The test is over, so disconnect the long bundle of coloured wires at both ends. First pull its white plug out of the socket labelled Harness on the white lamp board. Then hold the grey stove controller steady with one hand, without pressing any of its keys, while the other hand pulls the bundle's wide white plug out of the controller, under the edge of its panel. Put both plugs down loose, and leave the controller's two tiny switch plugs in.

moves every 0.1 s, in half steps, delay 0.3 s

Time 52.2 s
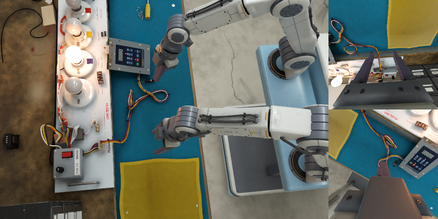C573 R494743352472593476447506584000e577650372 L495738298464593496510500400056e585651290

R382510410490474521500 L394518512497500524500
R382510408490474521500 L396516510499500524500
R384512408490474521500 L398516508499500524500
R391514415490476519500 L409520507500500520500
R402520424490480517500 L421524505498500516500
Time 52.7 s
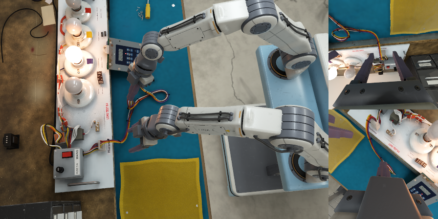C573 R471745335466587465432503574000e561663367 L474741300450587495510500400056e574659292

R426538441493486511500 L437532503
R452556460495492507500 L452536500
R475562475 L466536498
R485556486 L476530497
R493538493
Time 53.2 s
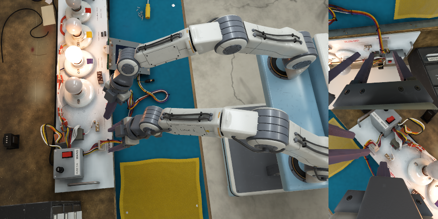C573 R454750321463582455423501564000e548681362 L459746301442581494510500400056e565669293

L494510499
hold
hold
hold
hold
